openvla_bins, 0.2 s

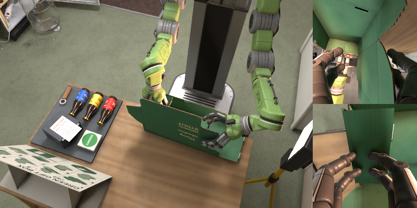R -7 19 1255, 3 61 79, 90 33 -28, 22, tips 18 -25 150, 18 13 145, -18 15 146, -18 -16 146. L 204 112 1138, -77 23 59, -13 85 -51, 84, tips 18 50 147, 18 -50 147, -18 -50 147, -18 48 147. Base. Camera 1910, -1 -56 -83

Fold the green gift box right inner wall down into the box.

128 127 128 134 117 136 58 129 131 126 128 130 128 128 129 128 128 128 128 128 127 128 128 128 128 170 128 128 128 128 128 128 128 128 128 128 128 128 128 128 128
